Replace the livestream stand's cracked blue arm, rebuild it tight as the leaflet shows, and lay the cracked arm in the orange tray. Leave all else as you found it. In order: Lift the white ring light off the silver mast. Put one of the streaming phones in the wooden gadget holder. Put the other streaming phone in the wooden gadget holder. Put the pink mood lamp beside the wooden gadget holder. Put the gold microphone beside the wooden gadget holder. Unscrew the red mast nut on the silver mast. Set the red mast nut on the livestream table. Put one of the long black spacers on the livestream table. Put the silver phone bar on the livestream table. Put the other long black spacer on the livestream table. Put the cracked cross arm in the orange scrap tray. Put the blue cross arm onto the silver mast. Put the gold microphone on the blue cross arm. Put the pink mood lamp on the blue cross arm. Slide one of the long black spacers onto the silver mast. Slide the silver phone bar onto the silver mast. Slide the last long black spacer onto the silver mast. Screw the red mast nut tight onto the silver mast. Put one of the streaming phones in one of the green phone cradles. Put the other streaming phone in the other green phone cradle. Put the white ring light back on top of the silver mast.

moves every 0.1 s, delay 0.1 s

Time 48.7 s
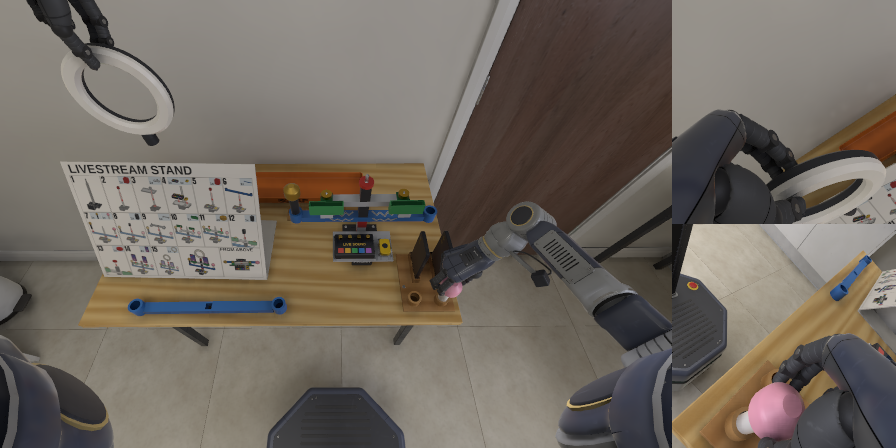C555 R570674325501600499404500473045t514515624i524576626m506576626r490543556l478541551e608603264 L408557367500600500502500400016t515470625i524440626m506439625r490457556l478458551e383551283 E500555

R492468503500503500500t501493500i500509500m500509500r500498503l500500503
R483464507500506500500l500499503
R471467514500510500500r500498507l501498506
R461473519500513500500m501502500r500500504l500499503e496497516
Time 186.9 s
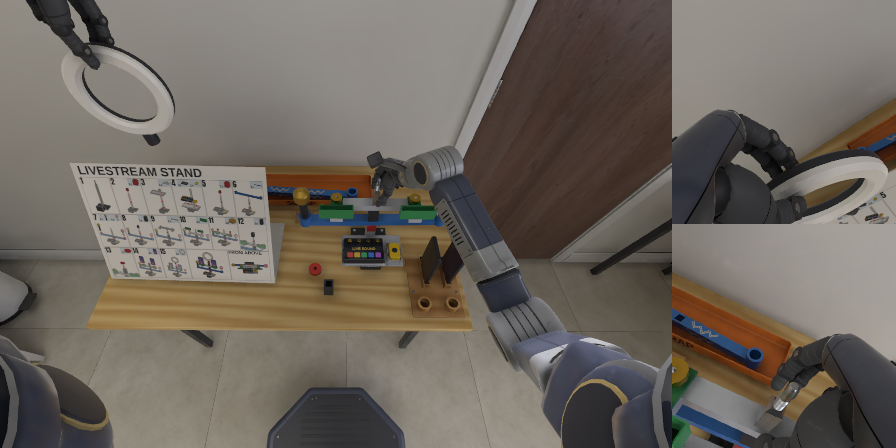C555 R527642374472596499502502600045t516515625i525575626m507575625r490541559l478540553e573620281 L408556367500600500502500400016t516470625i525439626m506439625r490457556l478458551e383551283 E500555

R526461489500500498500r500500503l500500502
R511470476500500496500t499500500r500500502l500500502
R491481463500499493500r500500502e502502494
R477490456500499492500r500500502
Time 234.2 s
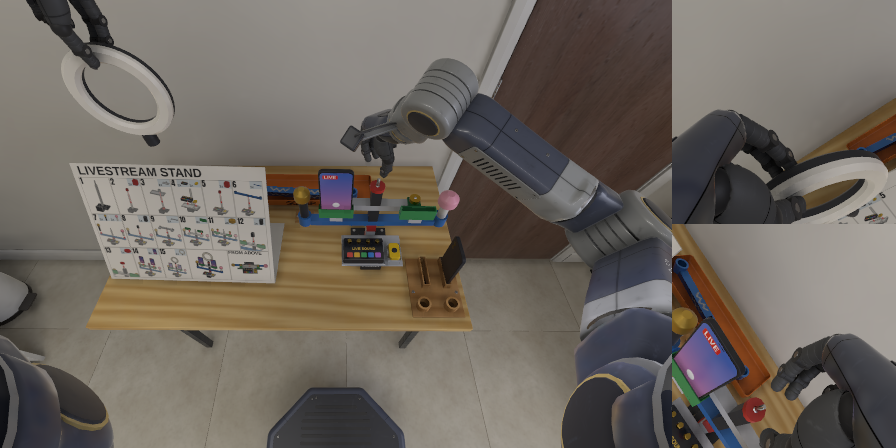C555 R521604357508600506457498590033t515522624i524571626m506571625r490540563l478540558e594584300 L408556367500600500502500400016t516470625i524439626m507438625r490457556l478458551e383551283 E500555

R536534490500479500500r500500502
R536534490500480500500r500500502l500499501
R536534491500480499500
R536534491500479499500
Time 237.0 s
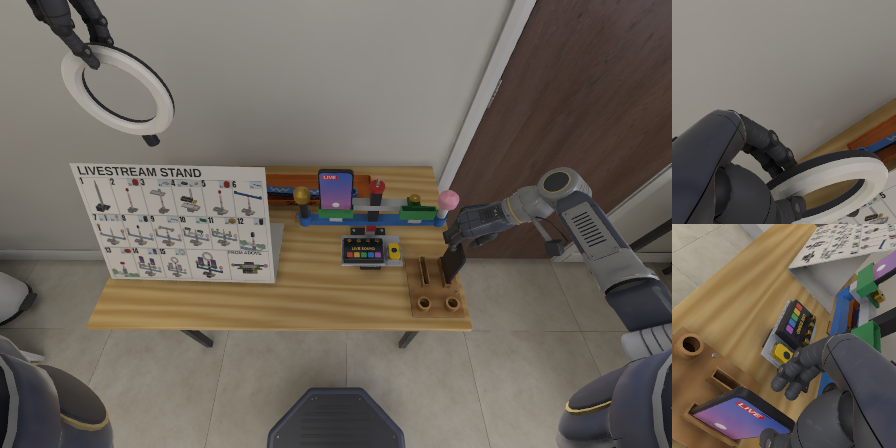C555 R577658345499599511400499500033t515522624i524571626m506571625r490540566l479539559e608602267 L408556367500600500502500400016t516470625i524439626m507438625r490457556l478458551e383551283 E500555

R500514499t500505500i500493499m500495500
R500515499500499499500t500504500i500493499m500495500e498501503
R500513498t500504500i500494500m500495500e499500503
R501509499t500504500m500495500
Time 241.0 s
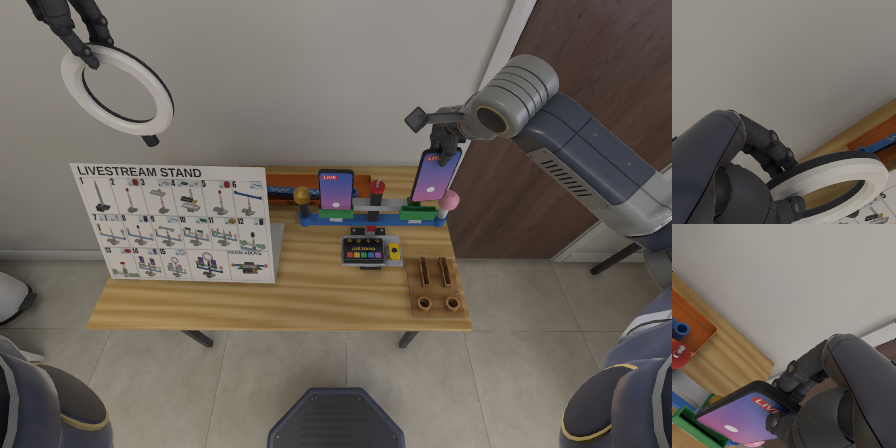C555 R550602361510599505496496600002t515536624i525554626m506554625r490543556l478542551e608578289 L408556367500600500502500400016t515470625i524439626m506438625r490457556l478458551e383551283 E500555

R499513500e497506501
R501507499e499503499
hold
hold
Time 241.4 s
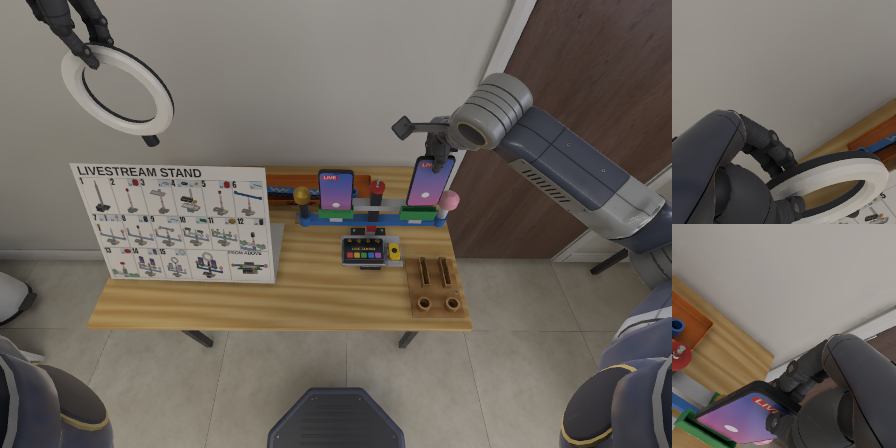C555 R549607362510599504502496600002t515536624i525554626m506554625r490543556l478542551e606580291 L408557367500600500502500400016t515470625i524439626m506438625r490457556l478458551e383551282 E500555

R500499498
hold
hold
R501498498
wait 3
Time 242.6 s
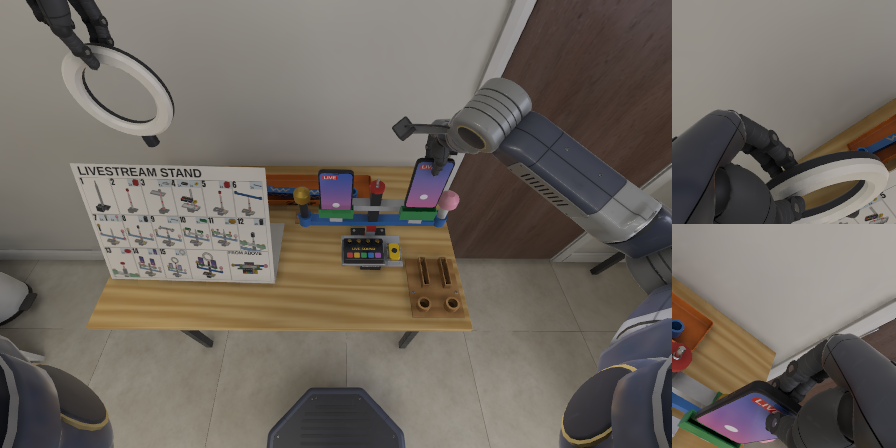C555 R549609362508600503505496600002t515536624i525554626m506554625r490543556l478542551e606581290 L408557367500600500502500400016t515470625i524439626m506438625r490457556l478458551e383551282 E500555

R500505498
R500506499
R500507499
R501509499
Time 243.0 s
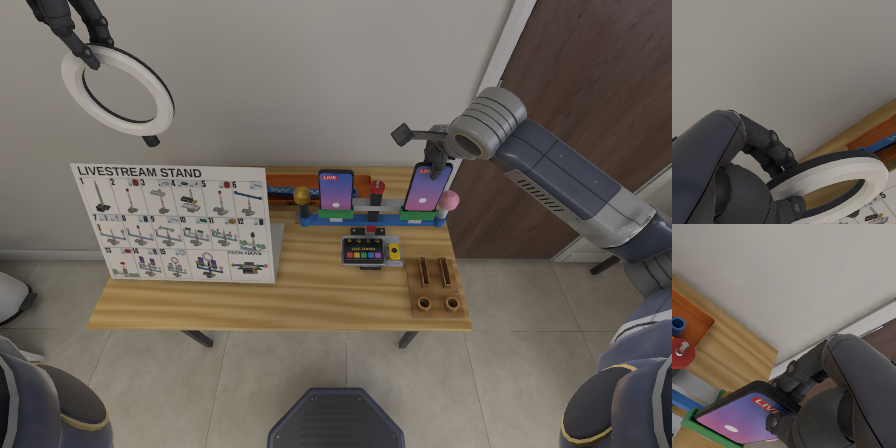C555 R549612361508600503505496600002t515536624i525554626m506554625r490543556l478542551e606583289 L408557367500600500502500400016t516470625i524439626m506438625r490457556l478458551e383551282 E500555

R501511498
R500511498
R500508499
R500504499
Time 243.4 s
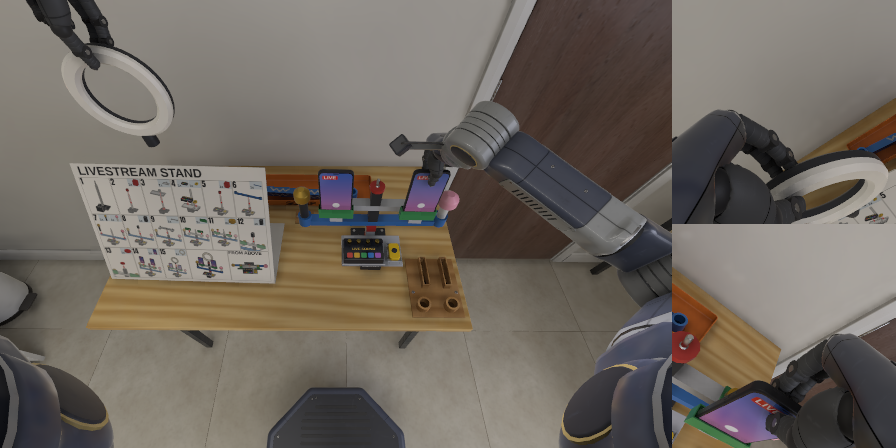C555 R549617361508600503505497600002t515536624i525554626m506554625r490543556l478542551e606586288 L408557367500600500502500400016t516470625i524439626m506438625r490457556l478458551e383551282 E500555

hold
hold
Rt506540478i493477488m498481488 L511501499
Rt502515495i498492497m499493497 L524504500
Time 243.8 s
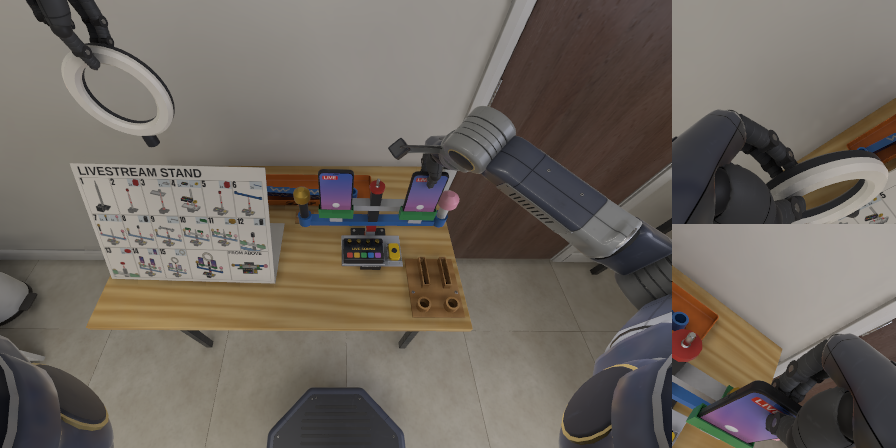C555 R549618362508600503505496600002t515536624i525554626m506554625r490543556l478542551e606587287 L408557367500600500502500400016t516470625i524439626m506438625r490457556l478458551e383551283 E500555

R501498499t500499500i500501500m500501500 L538507500
R501496499t500498500i500502500m500502500e501495503 L548508501
R501488499t500498499i500503499m500503499e501491505 L553509501500500501500e515498519
R502479497t500497499i500504499m500503499e501489505 L553509501e517496520
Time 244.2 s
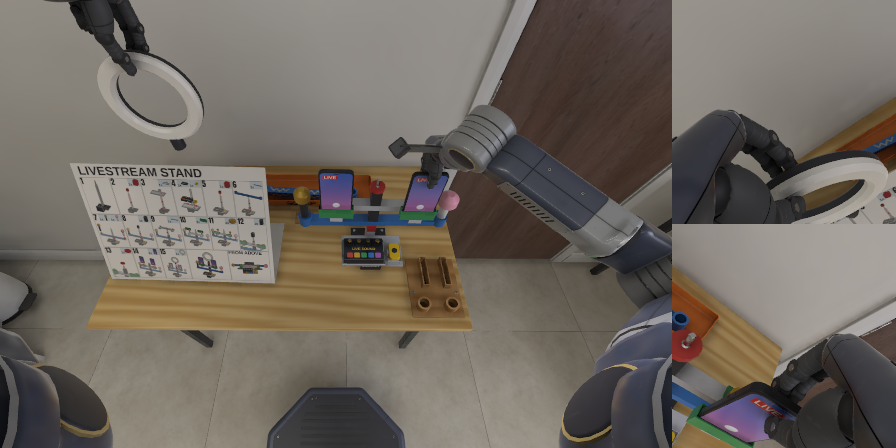C555 R549617362508600503505496600007t515533624i525555626m506556625r490543556l478542551e606586288 L423560368500600500502500400016t516470625i524439626m506438625r490457556l478458551e387552288 E500555

R506471492499500501500t500490500i499513500m500511500r500498504l500499504e505487501 L553509500e520497521
R513468486499499502500t500486501i500518500m500516501r500499503l500499503e511487494 L553510500e521498524
R523473476499498503500t500489501i499514500r500498507l501498505 L552510501e525497523
R531482468498498504500t500495500r500499504l500500503 L553510501
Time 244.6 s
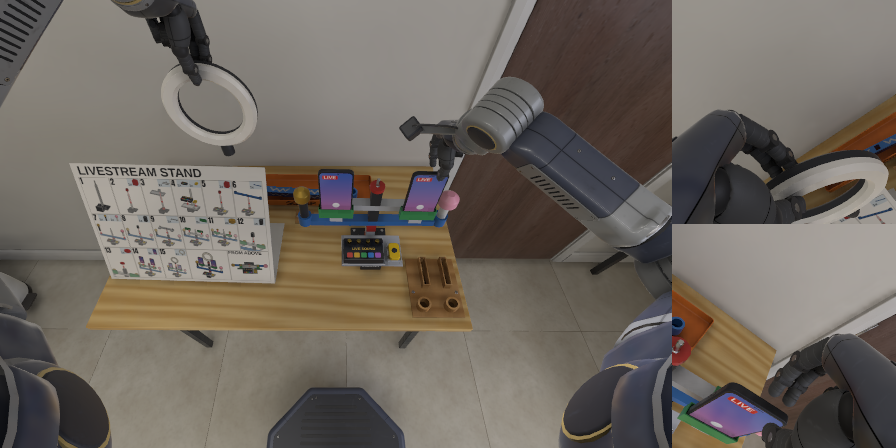C555 R552606359506600503505497600028t515524624i524568626m506567625r490542559l478541553e609581287 L446565369499600500502500400016t516470625i524439626m506438625r490457556l478458551e395550297 E500555

R531488468498497504500r500500504l500501503 L553509500501500500500
R526490473499497504500m500501500r500500502l500500502 L553509500
R518493481499498503500r500500502 L551510501e536496521
R510496488 L551511502500500501500e538496519
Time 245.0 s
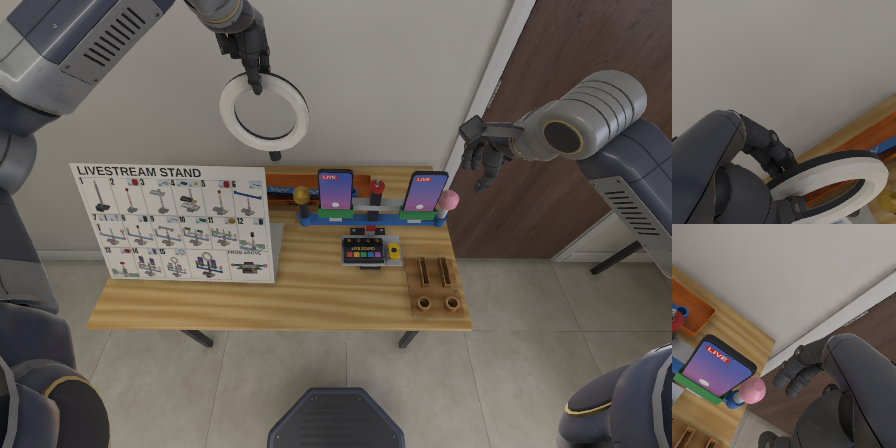C555 R564600346501600501501499600040t515520624i524575625m506574625r490541564l478541557e616583272 L469569370499600500502501400016t516470625i524439626m506438625r490457556l478458551e407550307 E500555

R503497494r500500502l501500501 L550510502e540497517
Rr500499501 L551510502e542500515
Rr500499501 L551509501e543499512
Rl500499501 L551510500501500500500e546500510
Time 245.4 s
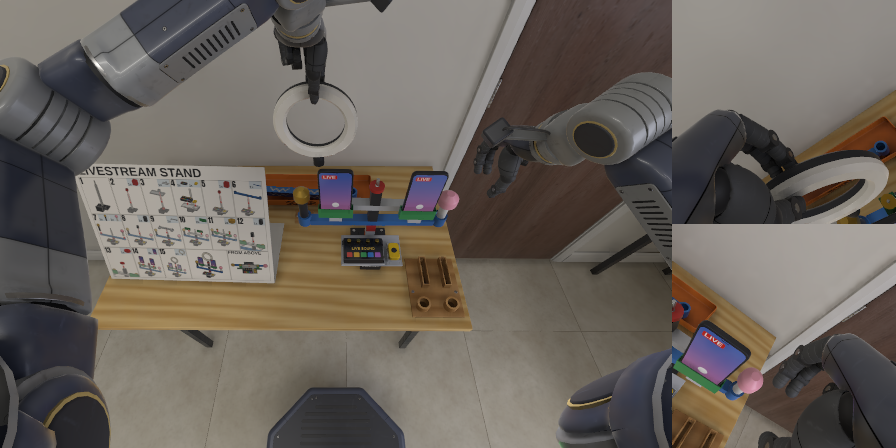C555 R567599343499600500500500600040t515519624i524575625m506574625r490541566l479540559e618583268 L492574372498600500502500400016t516470625i524439626m506438625r490457556l478458551e425548315 E500555

L551509500e548500507
L550510500e548502504
L542513501e541503501
L531517500
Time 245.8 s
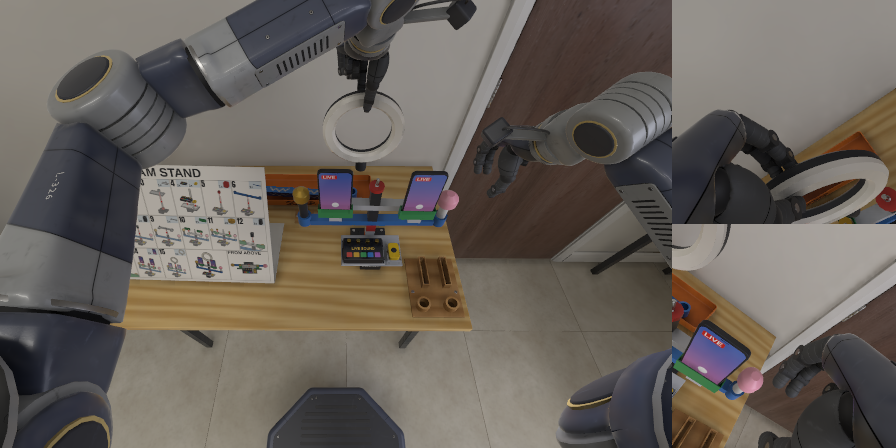C555 R566599343500600500500500600040t515519624i524575625m506574625r490540566l478539559e618583268 L515579373497600501502501400016t516470625i524439626m506438625r490457556l478458551e445548318 E500555

L516516500
L504513499
L498506499
R499499498 L497501498
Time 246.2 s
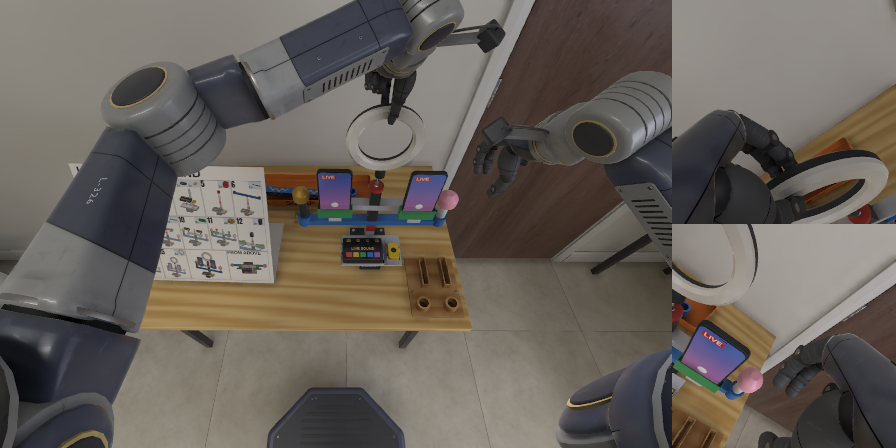C555 R566599343499600500500500600040t515519624i524575625m506574625r490540566l478539559e617583269 L524586373497600501502501400016t516470625i524439626m506438625r490457556l478458551e453551318 E500555

hold
hold
hold
hold
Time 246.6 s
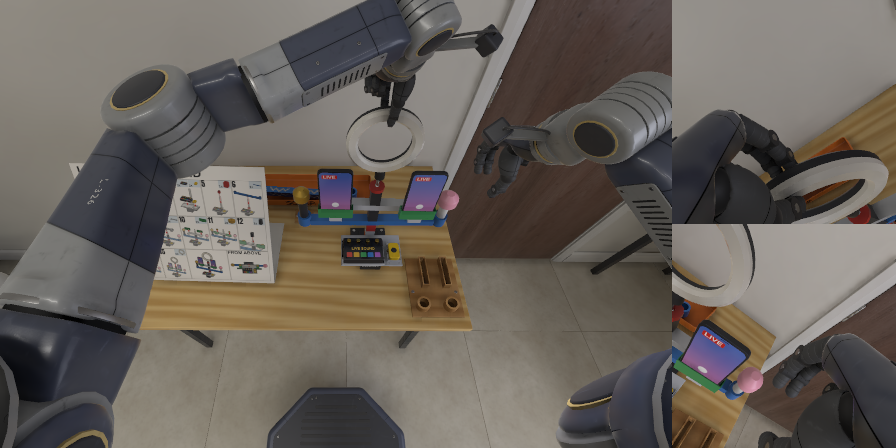C555 R567599343500600500500500600040t515519624i524575625m506574625r490540566l478539559e618583268 L524587373497600501502501400016t516470625i524439626m506438625r490457556l478458551e453552318 E500555

R498499499
R497499499 L496498499
hold
hold
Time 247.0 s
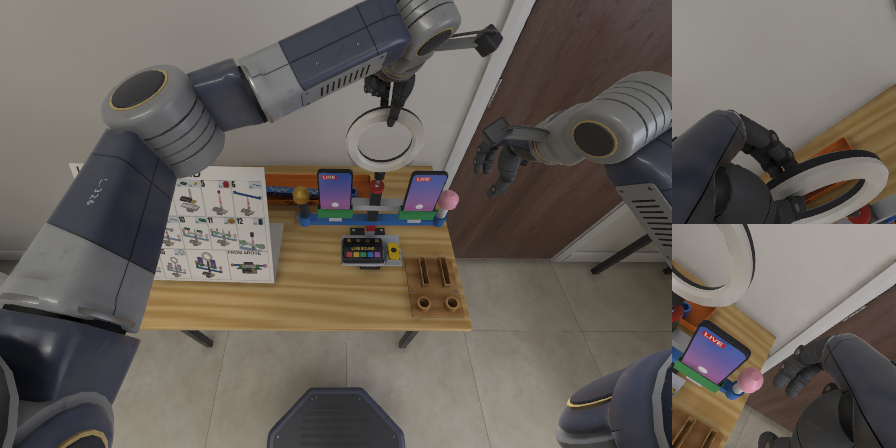C555 R566599343499600500500500600040t515519624i524575625m506574625r490540566l478539559e617583268 L523587373497600501502501400016t516470625i524439626m506438625r490457556l478458551e452552318 E500555

hold
hold
R499499499 L500501499500500501500
L500503498
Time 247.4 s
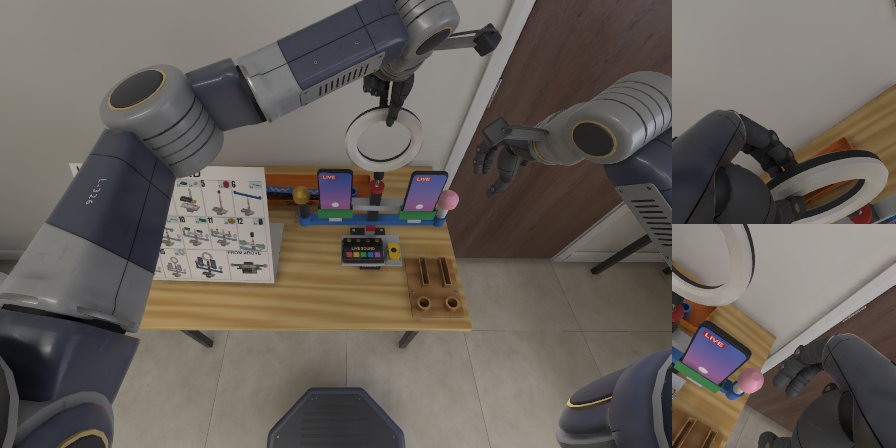C555 R566599343500600500500500600040t515519624i524575625m506574625r490540566l478539559e617583269 L523586373497600501502501400016t516470625i524439626m506438625r490457556l478458551e452552318 E500555

L500505498
L499505498
L498504498
L498504498
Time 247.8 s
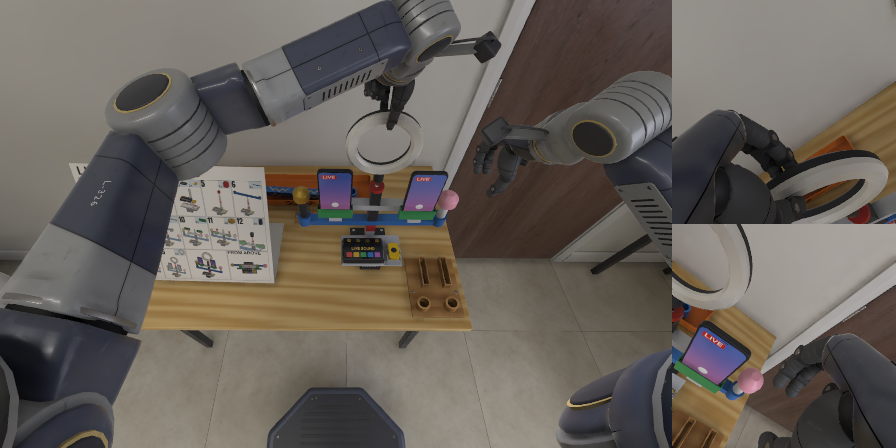C555 R566599343499600500500500600040t515519624i524575625m506574625r490540566l478539559e617583269 L524589373496600501502501400016t516470625i524439626m506438625r490457556l478458551e453553318 E500555

L498505499
L499506499
L499499499500500500500
hold
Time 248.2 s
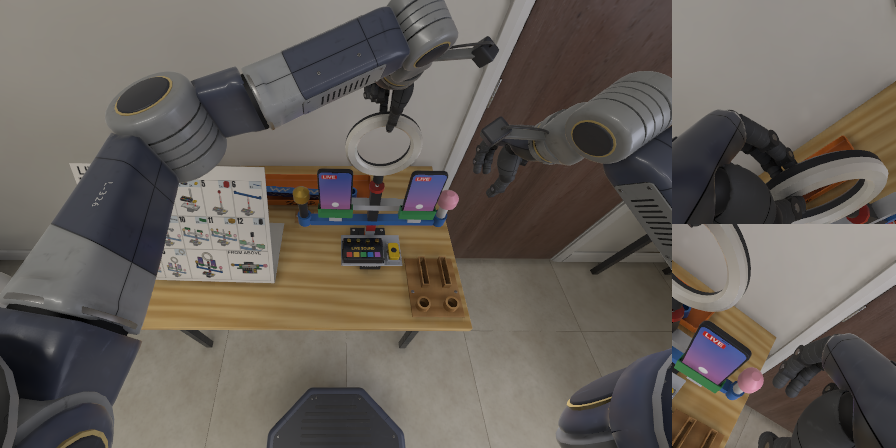C555 R566598343500600500500500600040t515519624i524575625m506574625r490540566l478539559e618583269 L524590374497600501502501400016t516470625i524439626m506438625r490457556l478458551e453554318 E500555

hold
hold
hold
L498498498
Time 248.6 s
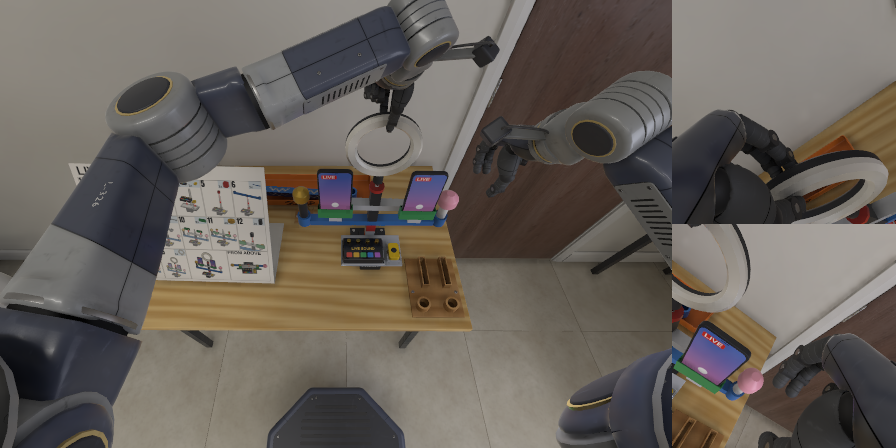C555 R566599343499600500500500600040t515519624i524575625m506574625r490540566l478539559e617583268 L524590373497600501502501400016t516470625i524439626m506438625r490457556l478458551e453553318 E500555

hold
L498499499
L499501499
L499504498
L499507498
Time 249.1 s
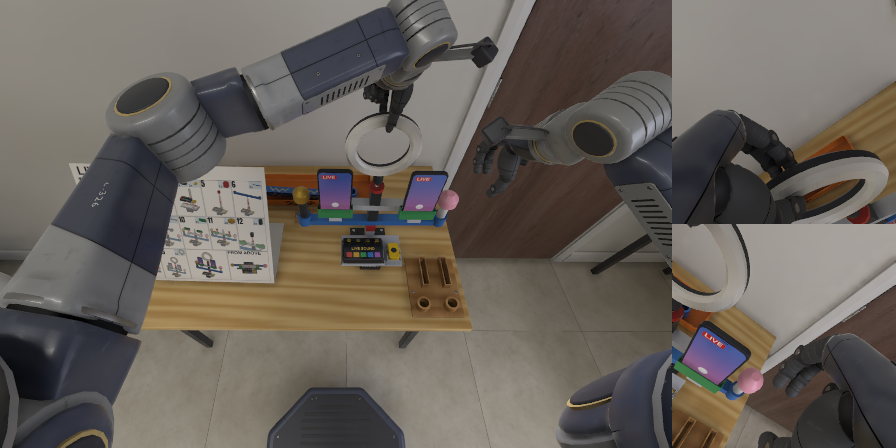C555 R566598343500600500500500600040t515519624i524575625m506574625r490540566l478539559e617583269 L524590373497600501502501400016t516470625i524439626m506438625r490457556l478458551e453554318 E500555

L498510499
L498511499
L498512499
L498514499
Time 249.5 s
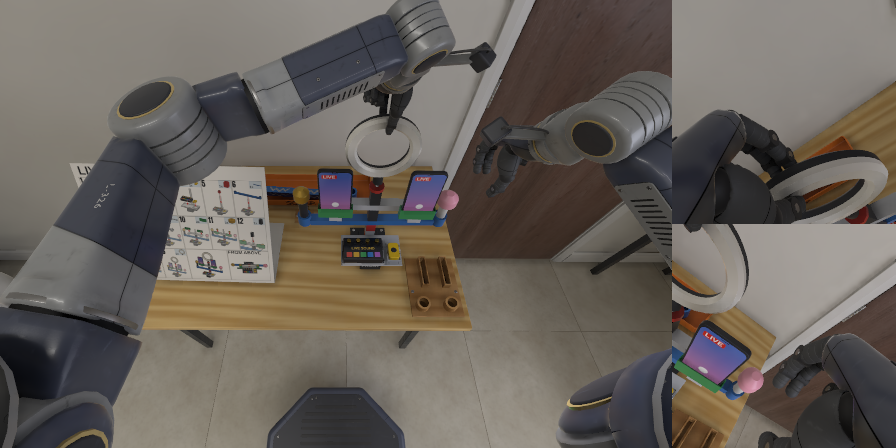C555 R566598344500600500500500600040t515519624i524575625m506574625r490540566l478539559e618583269 L524591374497600502502502400016t516470624i524439626m506438625r490457556l478458551e452555319 E500555

L498514499
Lt503471488i497516494m499512494
L498510499
hold
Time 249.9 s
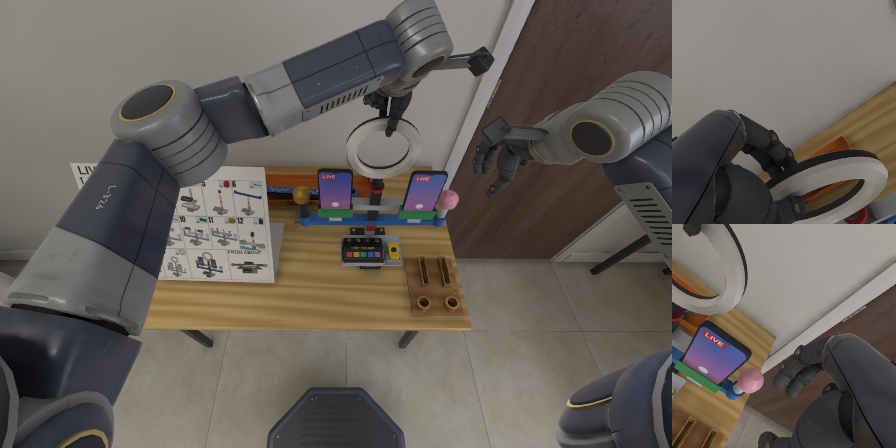C555 R566599344499600500500500600040t515519624i524575625m506574625r490540566l478539559e617583270 L524593374497600502502502400016t515470624i524439626m506439624r490457556l478458551e452556319 E500555

hold
L498507499
L498504499
L498500498
L498497498
L498496498
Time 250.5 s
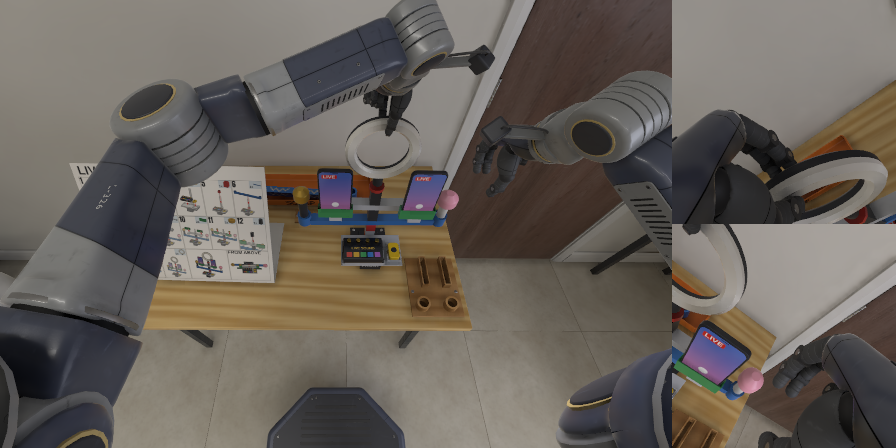C555 R566599344499600500500500600040t515519624i524575625m506574625r490540566l478539559e617583269 L524592374497600501502501400016t515470624i524439626m506438624r490457556l478458551e453555318 E500555

hold
hold
hold
Lt503472489m500511495
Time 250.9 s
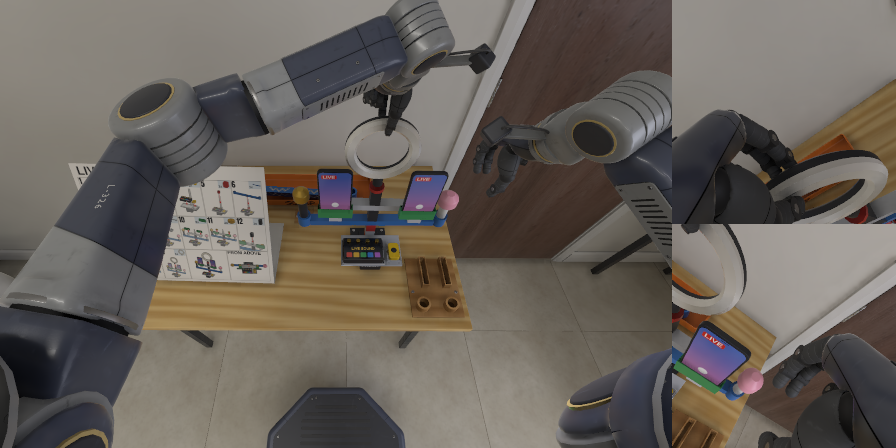C555 R566598343500600500500500600040t515519624i524575625m506574625r490540566l478539559e617583268 L523592373497600501502501400016t515470624i524439626m506438625r490457556l478458551e452555318 E500555

L499498498t501486496i499508498m500506498
L499499498t500501500i500499500m499500500
Lt500502500i500498500m500499500
Lt500502500i500497500m500497500
L499492499t500503500i500497500m500496500
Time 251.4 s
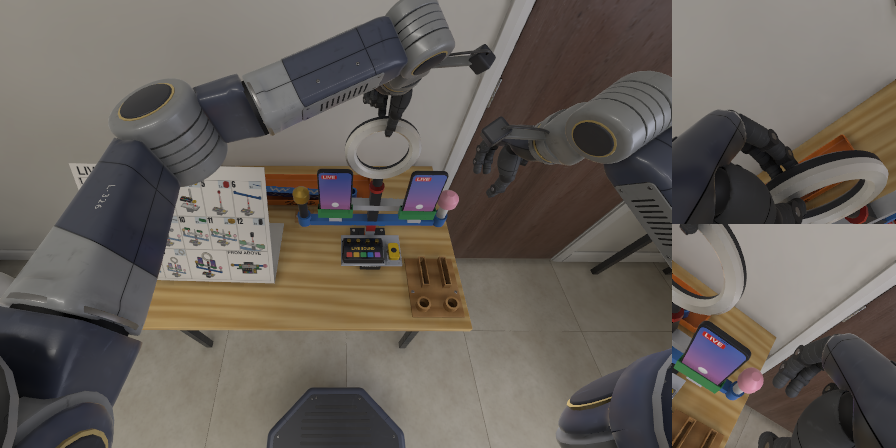C555 R566598343500600500500500600040t515519624i524575625m506574625r490540566l478539559e617583269 L524592373497600501502501400021t515472624i524437626m506437625r490457556l478458551e452555318 E500555

L497483497t500507500i500491500m500491500r500502502l500501502
L486478489t500511500i500487499m500488500r500501504l500501503e487488500
L473479480r500502507l501502505e471490500
L463482473t500505500l500501503e461494499
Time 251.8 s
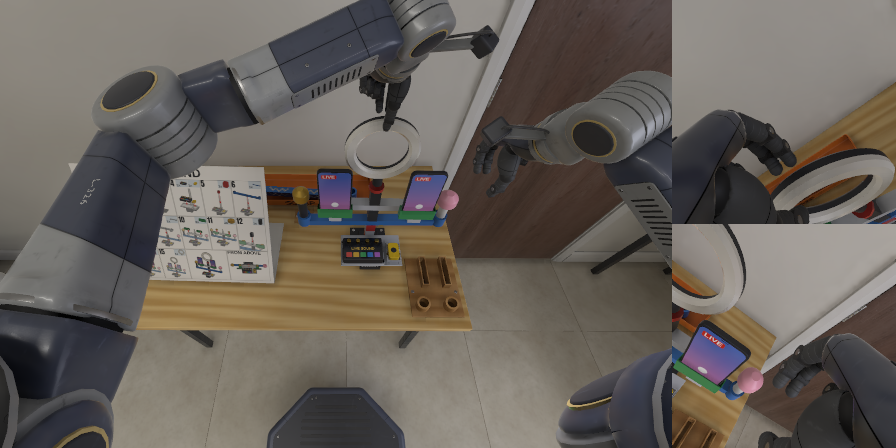C555 R566598343499600500500500600040t515519624i524575625m506574625r490540566l478539559e617583269 L520585370497600501502502400040t515481624i524426626m506426625r490458559l478459553e450552318 E500555

L459486469499501499500r500500504l501502503e457498497
L457491468r500500502l501502503
L457497467r500500502l501501503
L458502467499500499500
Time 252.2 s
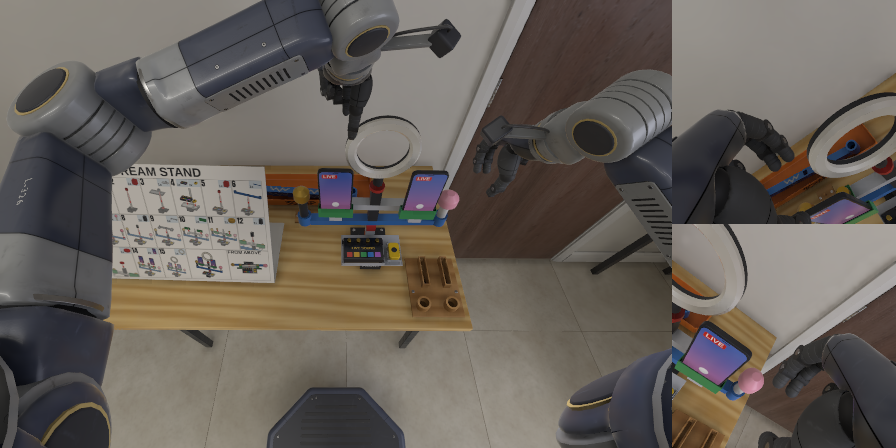C555 R566598343500600500500500600040t515519624i524575625m506574625r490540566l478539559e618583269 L503579358498600502501502400046t515484624i524423625m506423625r490459564l479462558e432550317 E500555

L459506468r500500502e459511487
L462509471r500501501e461509485
L468509475l500500501e469508486
L477507482e476505488
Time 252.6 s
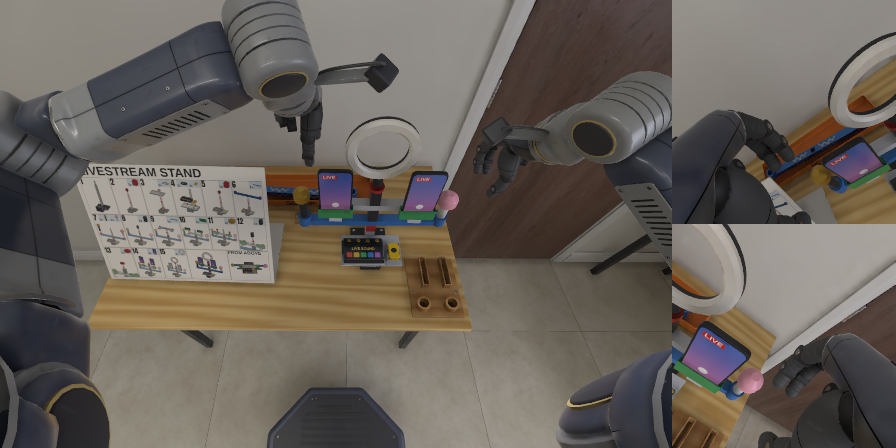C555 R566599343499600500500500600040t515519624i524575625m506574625r490540566l478539559e618583269 L486583345499600502501502400046t515484624i524423625m506423625r490460566l479461559e414555311 E500555

L486503489499500500500e484498491
L494501494
hold
L500500499
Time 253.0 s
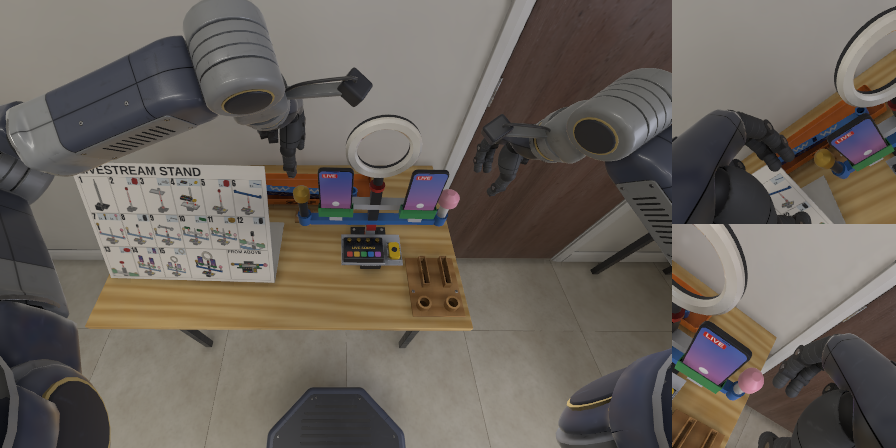C555 R566598344500600500500500600040t515519624i524575625m506574625r490540566l478539559e618582269 L481583341499600501501501400046t515484624i524423625m506423625r490460566l479461560e407554307 E500555

hold
hold
hold
hold
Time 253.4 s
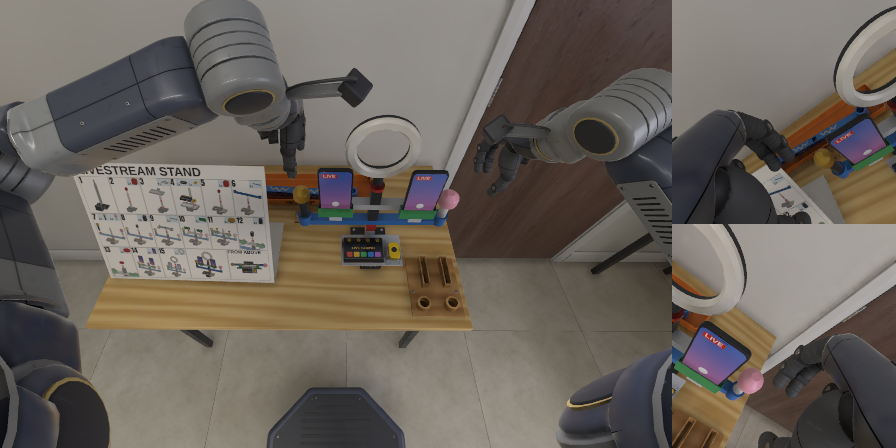C555 R566598343500600500500500600040t515519624i524575625m506574625r490540566l478539559e618582269 L481583341499600500501500400046t515484624i524423625m506423625r490460566l479461560e407555307 E500555

hold
L500500499
hold
hold
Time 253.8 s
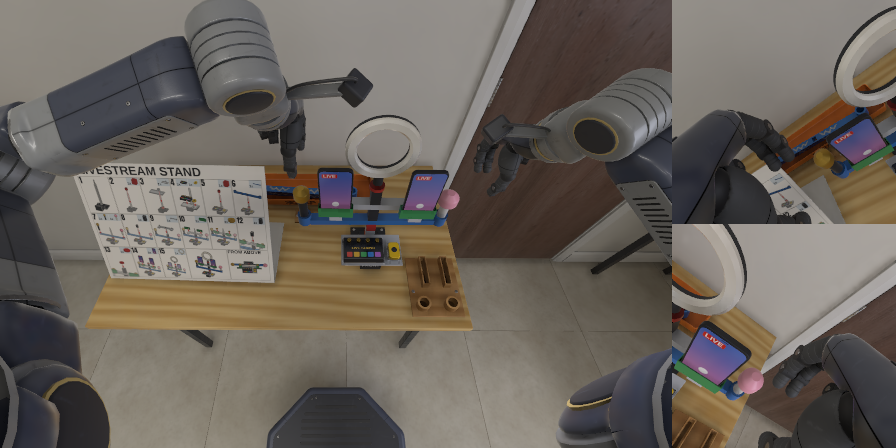C555 R566598343500600500500500600040t515519624i524575625m506574625r490540566l478539559e618582269 L482584341499600500501500400046t515484624i524423625m506423625r490460566l479461560e407555307 E500555

hold
hold
hold
hold
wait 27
done
